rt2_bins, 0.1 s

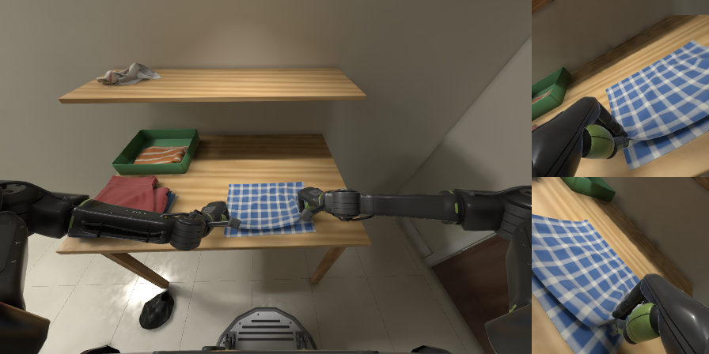R 469 -133 50, 5 8 -100, 91 40 8, 0, tips 10 36 124, 17 48 124, 5 49 126, -12 47 122, -28 49 109. L 420 132 50, 11 -18 -98, -99 -5 -10, 0, tips 14 -43 125, 17 -52 126, 3 -48 125, -12 -47 121, -28 -49 109. Base. Head 0 46. Camera 103 0 604, 70 0 -72, 0 -100 0

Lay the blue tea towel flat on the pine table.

0 125 127 125 130 129 126 255 128 128 128 128 128 128 128 128 128 128 128 128 128 128 128 125 128 125 129 129 128 255 128 128 128 128 128 128 128 128 128 128 128 128 128 128 128 128 128 128 128 128
